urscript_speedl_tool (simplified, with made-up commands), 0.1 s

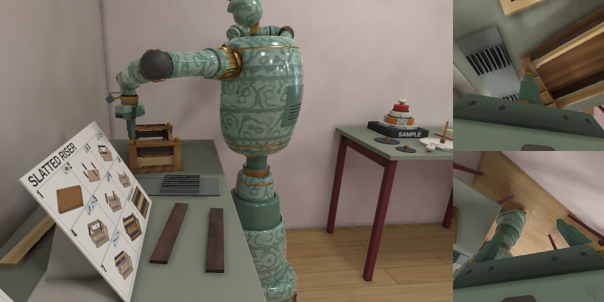R 43 113 1853, 1 100 1, 55 -1 83, 110. L -359 326 1177, 0 100 0, 45 0 89, 0. Base. Camera 485, 1 31 95, 100 -4 0

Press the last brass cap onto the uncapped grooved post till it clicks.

right: speedl(in_tool([0.000, 0.000, 0.000, 0.00, 0.00, 0.00]), a=5)
right: rq_move(0)
left: speedl(in_tool([0.001, -0.001, 0.049, 0.00, 0.00, 0.00]), a=5)
left: rq_move(254)
set_base([0.000, 0.000, 0.00])
